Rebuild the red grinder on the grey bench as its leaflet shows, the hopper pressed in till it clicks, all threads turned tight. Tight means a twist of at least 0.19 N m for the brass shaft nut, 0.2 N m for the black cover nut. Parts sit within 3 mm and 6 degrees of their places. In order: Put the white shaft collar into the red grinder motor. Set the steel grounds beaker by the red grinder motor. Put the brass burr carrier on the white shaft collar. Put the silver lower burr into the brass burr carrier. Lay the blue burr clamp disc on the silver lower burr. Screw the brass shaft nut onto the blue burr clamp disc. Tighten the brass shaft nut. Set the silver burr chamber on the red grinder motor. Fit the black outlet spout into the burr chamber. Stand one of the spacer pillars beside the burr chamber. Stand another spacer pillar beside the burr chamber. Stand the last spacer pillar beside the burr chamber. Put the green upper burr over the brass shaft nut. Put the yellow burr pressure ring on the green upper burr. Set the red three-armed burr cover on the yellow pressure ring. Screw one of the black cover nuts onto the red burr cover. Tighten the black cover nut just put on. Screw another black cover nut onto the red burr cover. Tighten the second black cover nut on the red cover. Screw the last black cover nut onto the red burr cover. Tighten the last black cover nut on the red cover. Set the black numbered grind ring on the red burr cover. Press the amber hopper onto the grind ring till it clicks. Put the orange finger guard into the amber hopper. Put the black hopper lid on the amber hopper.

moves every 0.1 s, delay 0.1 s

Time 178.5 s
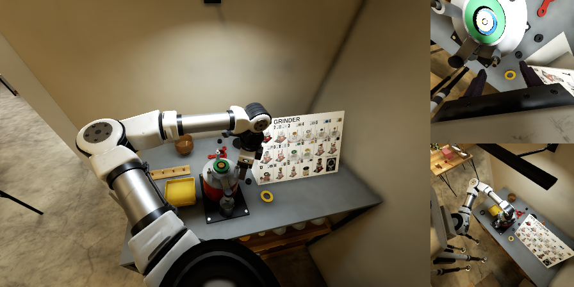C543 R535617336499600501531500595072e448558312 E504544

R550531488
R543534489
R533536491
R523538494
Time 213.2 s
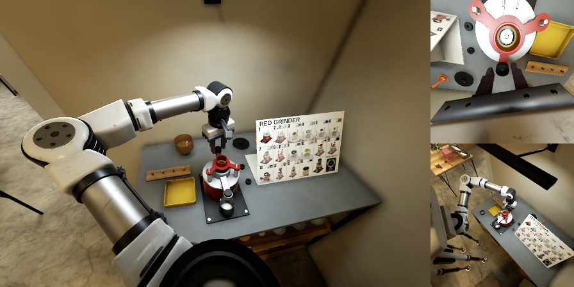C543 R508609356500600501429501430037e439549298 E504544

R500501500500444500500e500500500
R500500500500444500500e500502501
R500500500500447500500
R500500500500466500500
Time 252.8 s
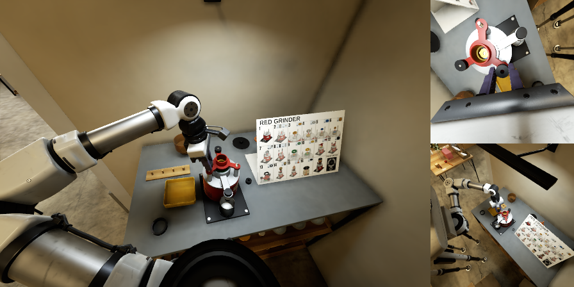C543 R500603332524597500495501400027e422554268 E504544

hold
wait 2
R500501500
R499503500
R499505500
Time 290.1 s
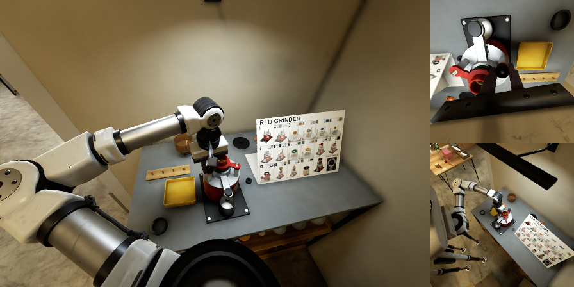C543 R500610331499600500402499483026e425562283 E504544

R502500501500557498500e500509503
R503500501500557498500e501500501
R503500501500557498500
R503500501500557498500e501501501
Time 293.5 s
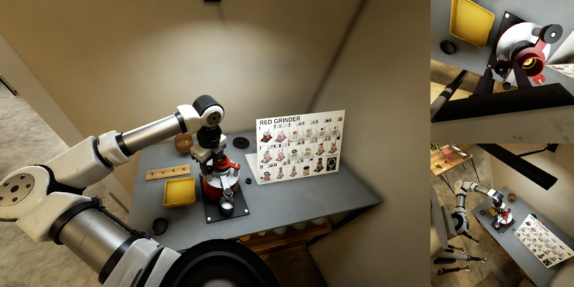C543 R501606332500600500567500575045e426562285 E504544

R531476512500478501500
R544486517500469501500
R551497519500465500500
R552505519501464500500
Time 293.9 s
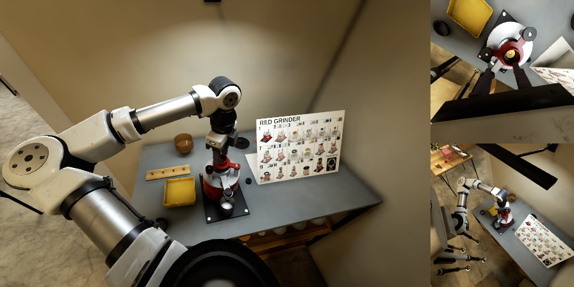C543 R515598337499600500537501593045e438550298 E504544

R551517519501464500500e540493540
R550527518501466500500e538507540
R541537515501472500500
R530541511501479500500
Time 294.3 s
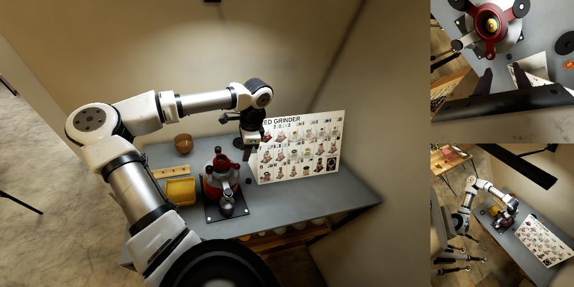C543 R537606345499600500488500599045e454549314 E504544

R521542507501485499500
R515543505501489499500
R510543504500493499500
R507543503500495500500
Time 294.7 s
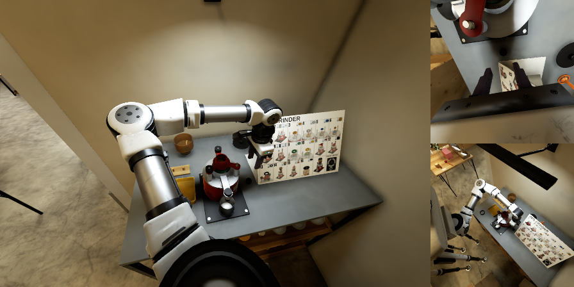C543 R545624348500600500467500594045e461556321 E504544

R504542502501497500500
R503539500501498500500
R501529500
R500519500
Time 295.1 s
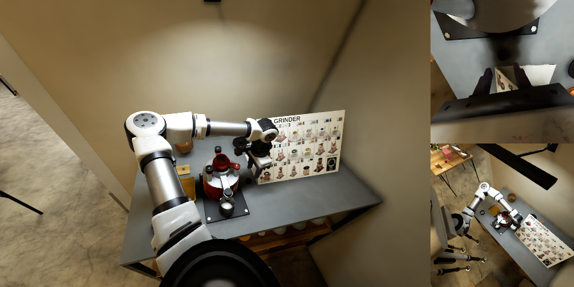C543 R547641348499600500463500593045e463563324 E504544

R500511500
R500506500
R500503500
hold
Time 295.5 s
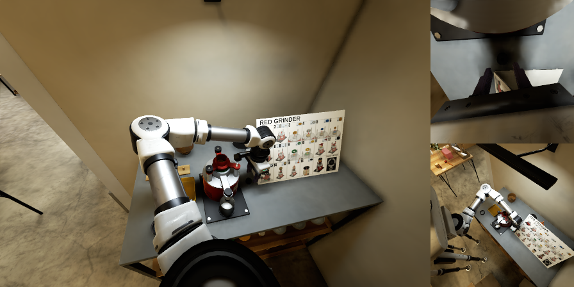C543 R547645348500600500463500593045e463565324 E504544

hold
hold
hold
Re501495500
Re506484500
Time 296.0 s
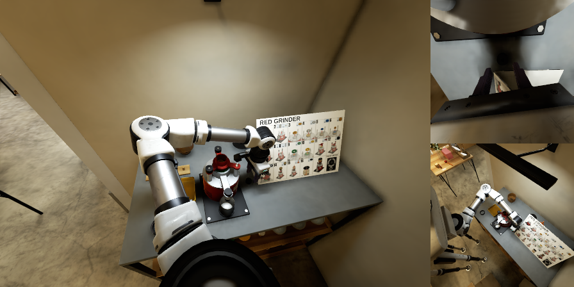C543 R547645348500600500463500593045e463565324 E504544

Re508474499
Re510471498
R500499500e508477498
Re504487498
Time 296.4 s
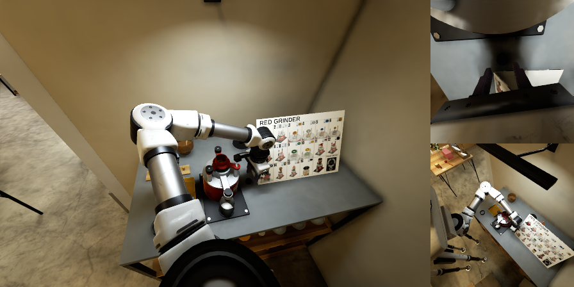C543 R547645348500600500463500593045e467554324 E504544

hold
hold
hold
R499500500
R498502500500502500500
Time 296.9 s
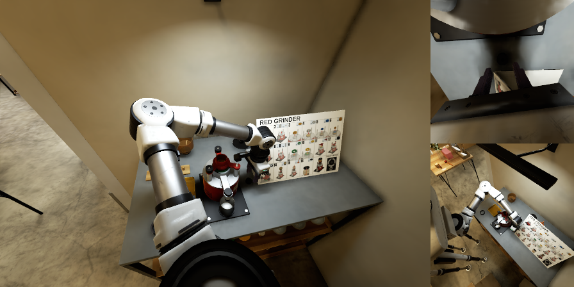C543 R547645348500600500463500593045e467553323 E504544

R497504500500504500500
R496509499500507500500
R494513499500510500500
R495516499500508500500
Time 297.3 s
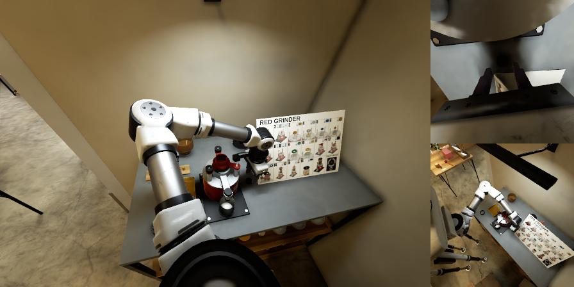C543 R546648348500600500470500595045e466555323 E504544

R497517500500504500500
R499514500500502500500
R500510500
R500505500
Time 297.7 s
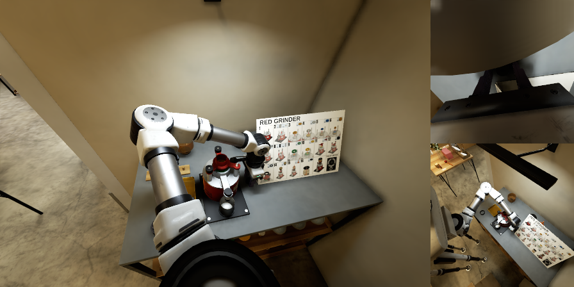C543 R545654348500600500476500597045e466558324 E504544

hold
hold
hold
R500500500500500500471
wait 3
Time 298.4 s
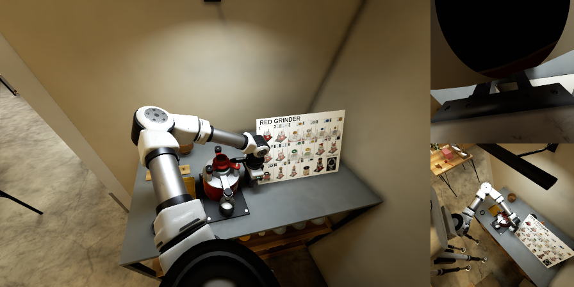C543 R545655348500600500476500597045e466559324 E504544

hold
hold
hold
hold
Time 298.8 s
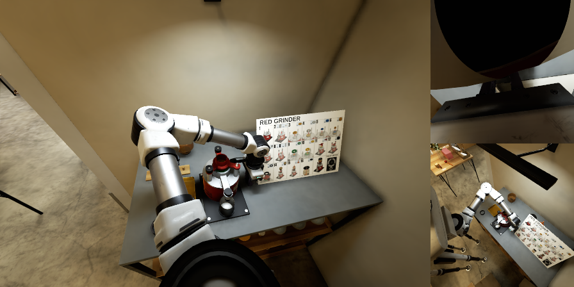C543 R545655348500600500476500597026e466559324 E504544

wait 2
R500493500
R500484500
R500470500500499500500
R500458500499497500500
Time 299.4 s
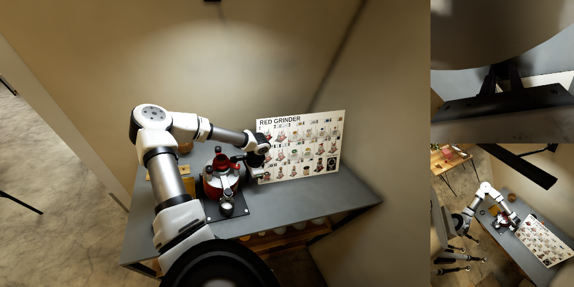C543 R545650348500600500476500597026e466557324 E504544

R499446500499494500500e488484488
R498438498500489500500e482495488
R495435497500480500500e482494487
R492438495499472500500e485494488
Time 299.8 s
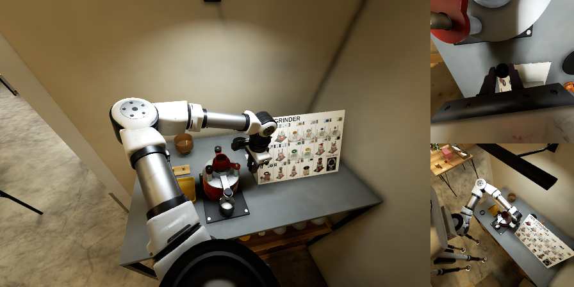C543 R543623347500600500460500592026e459550317 E504544

R490449494499465500500e487495489
R489463493499460501500e489498491
R488477493500457501500e489500492
R488486493500457501500e489504493
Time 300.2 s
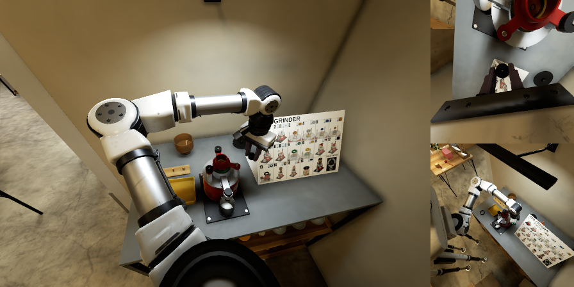C543 R539606344500600500417500556026e454548313 E504544

R488489493500458500500e489497490
R488491493500458500500e489498490
R488491493500459500500e491499491
R488492494500459500500e491494488
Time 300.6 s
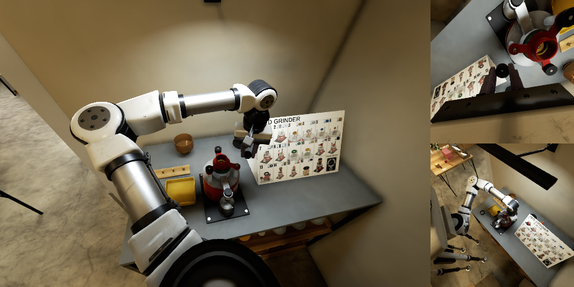C543 R534603342501600500400501505026e450548310 E504544

R489492494500461500500e492496490
R490494493499463501500e492502493
R490496494499464501500e492498491
R490498495500466500500e494493489
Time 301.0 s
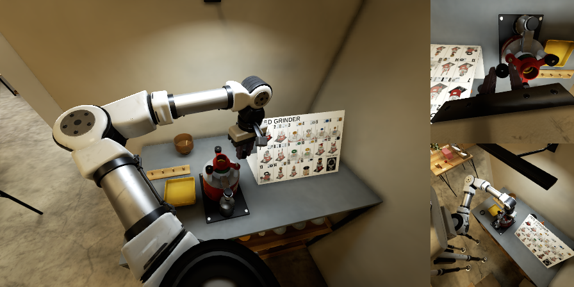C543 R530599339500600500413500451026e446547306 E504544

R492501495500471500500e492503494
R494504495500476500500e493510498
R495509497500483500500
R496512499500488501500
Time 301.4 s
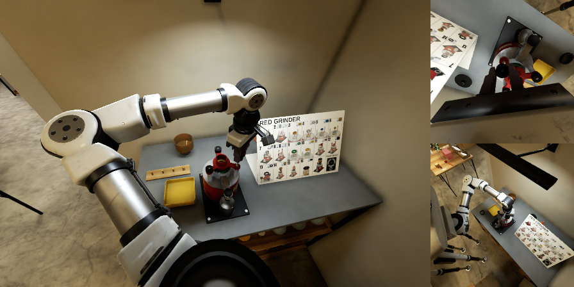C543 R526601337501600500441501419026e442549302 E504544

R498510499
R500506499500498500500
hold
R500501500
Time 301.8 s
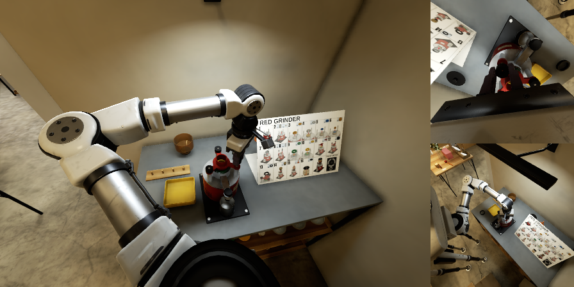C543 R526604337500600500445500416026e442549302 E504544

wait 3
R500501500
R500503500
R500504500
R500505500
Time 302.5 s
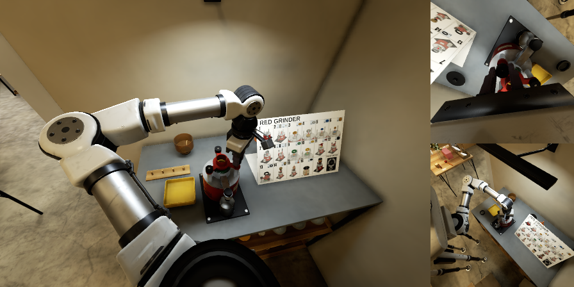C543 R526605337500600500445500416026e442549302 E504544

R500505500
R500505500
R500505500
R500505500
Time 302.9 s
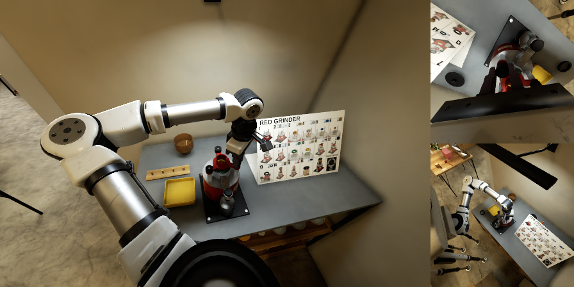C543 R526607337500600500445500416026e442550303 E504544

R500506500
R500505500
R500504500
R500500500
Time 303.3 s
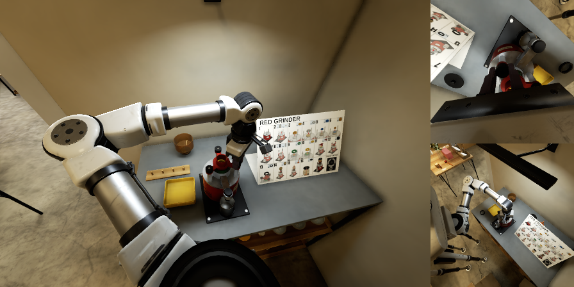C543 R526609337500600500445500416026e442551303 E504544

hold
hold
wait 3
R500500500500512500505
R500500500500525500500
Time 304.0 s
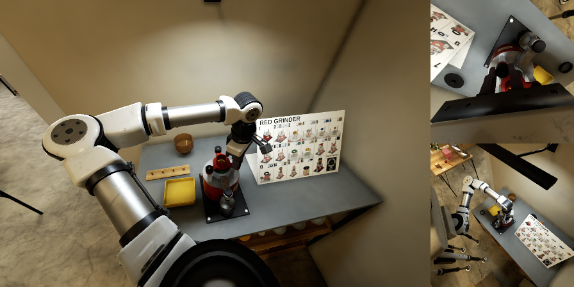C543 R526609337500600500445500416026e442551303 E504544

R500500500500539500500
R500500500500549500500
R500500500500554499500
R500500500500556499500e499522506
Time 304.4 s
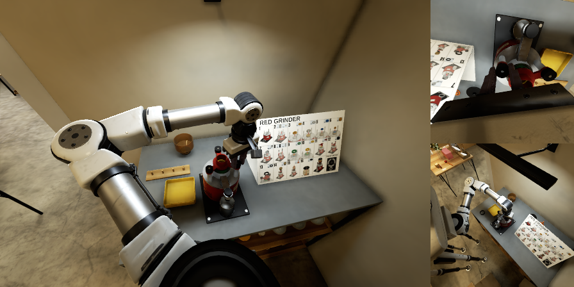C543 R525609336500600500407500464027e441557305 E504544

R501500500500556499500
R501500500500556499500
R501500500500556499500
R501500500500556499500e500501500
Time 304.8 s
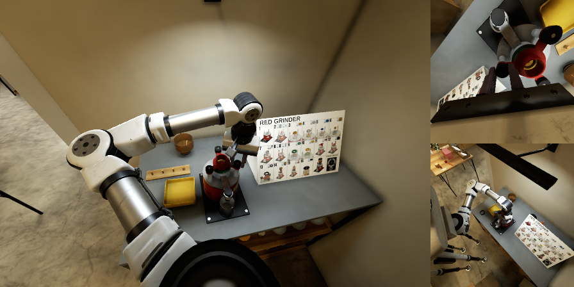C543 R525609337500600500410500543027e441565307 E504544

R501500500500556499500
R501500500500555499500e500502500
R501500500500555499500e499497498
R502500500499556499500
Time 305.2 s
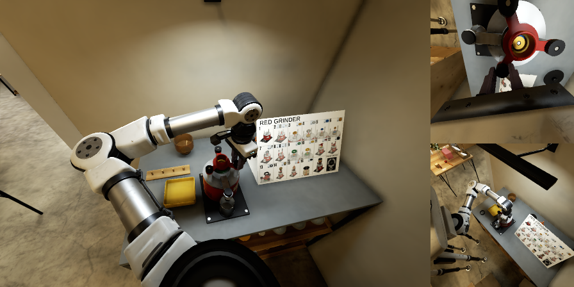C543 R525609337500600501460499592027e441565307 E504544

R502500499499556499500e501505502
R501500499499556499500e500497499
R501500499500556499500
R501500499500556500500e500499500
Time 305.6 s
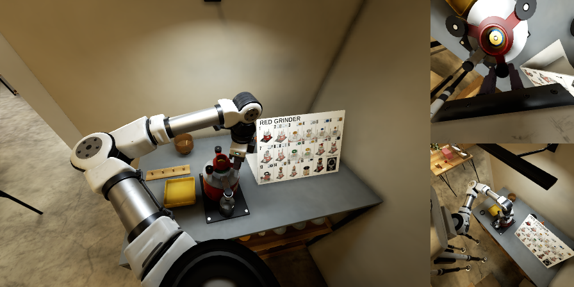C543 R525609337500600501548499587026e441565307 E504544

R501500499500556500500e500495499
R501500499499556500500
R501500499499556500500e499500500
R501500499500555500500e501497500
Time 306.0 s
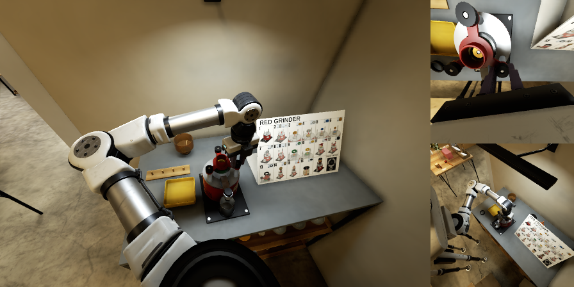C543 R525609337500600500597500524026e441565307 E504544

R501500499500555499500
R501500499500556499500
R501500500500556500500
R501500500500552500500
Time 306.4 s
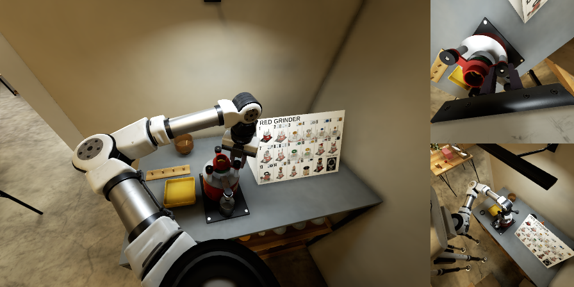C543 R525609337500600501584500447025e442569308 E504544

R501500500500533500500
R502500500500513500500
hold
hold
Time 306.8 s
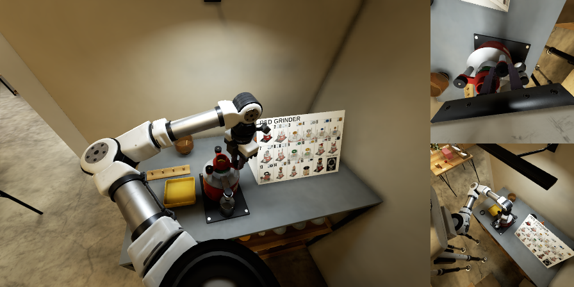C543 R525609337500600501557501418025e442571309 E504544

R500500500500500500500
hold
hold
hold
R501500500500499500512e499496499
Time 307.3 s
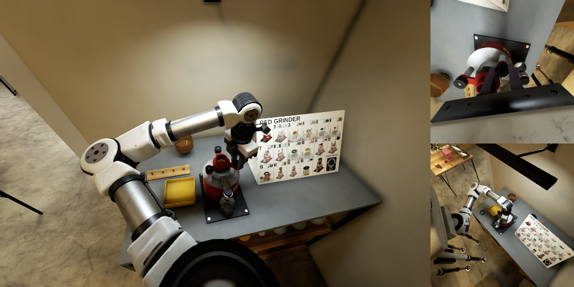C543 R525609337500600501557501418025e442571309 E504544

R502500500500498499500e500490498
R502500500500497499500e500486497
R502500500500494500500e499487497
R501500500500485500500
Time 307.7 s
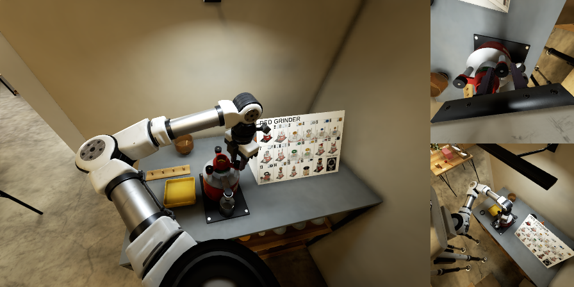C543 R526609337500600500560500420037e442566308 E504544

R499500500500475500500
R499500500500461500500
R500500500500450500500
R500500500500445500500
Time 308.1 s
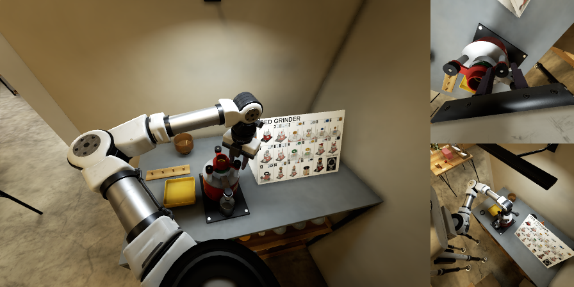C543 R526609337500600501592500462037e441561306 E504544

R500500500500444500500e499479493
R500500500500444500500
R500500500500444500500e500489496
R500500500500444500500
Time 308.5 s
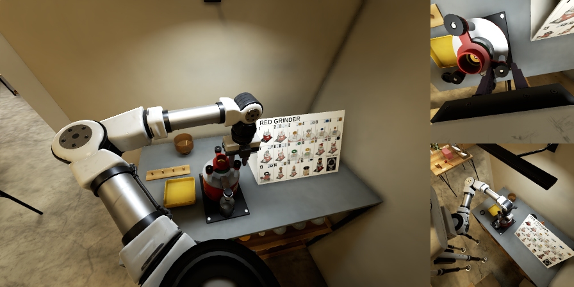C543 R526609337500600501591500542037e441554304 E504544

R500500500500444500500
R499499500500444500500
R500500500500444500500e500488495
R500500500500444500500e500500500
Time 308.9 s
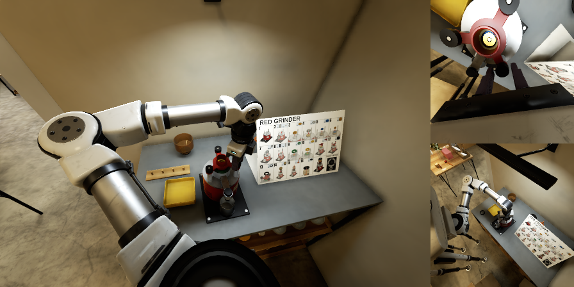C543 R526609337500600501532499595037e442548302 E504544

R500500500500444500500e499503501
R500500500500444500500e499504501
R500500500500444500500e500502501
R500500500500444500500e501498499
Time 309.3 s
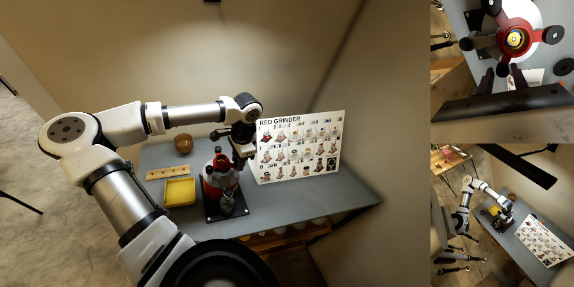C543 R526609337500600500461500592037e442549302 E504544

R500500500500444500500e500500500
R500500500500444500500e501497499
R500500500500444500500e500502501
R500500500500444501500e500499500
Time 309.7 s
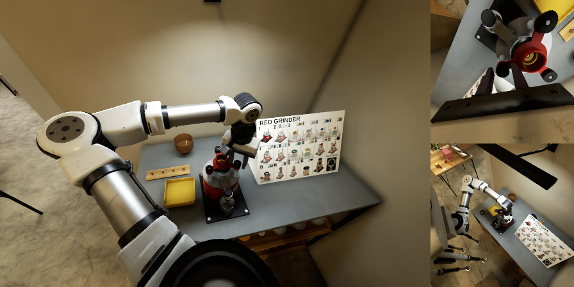C543 R526609337501600500403500525037e442549302 E504544

R500500500500444500500e501504502
R500500500500444500500e500500500
R500500500500444500500e500501500
R500500500500444501500e500499500
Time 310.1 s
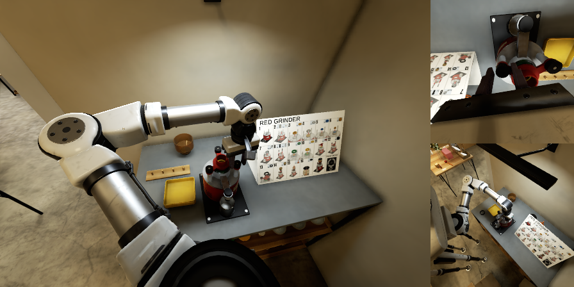C543 R526609337501600500411501455037e442549302 E504544

R500500500500444500500
R500500500500444500500e501498500
R500500500500448500500e500500500
R500500500500467500500
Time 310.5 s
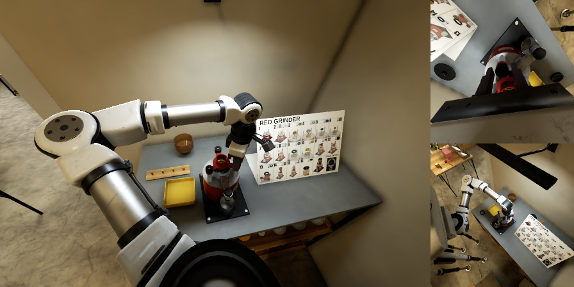C543 R526609337501600501472501404037e442548302 E504544

R500500500500487500500
hold
hold
R500500500499501500485
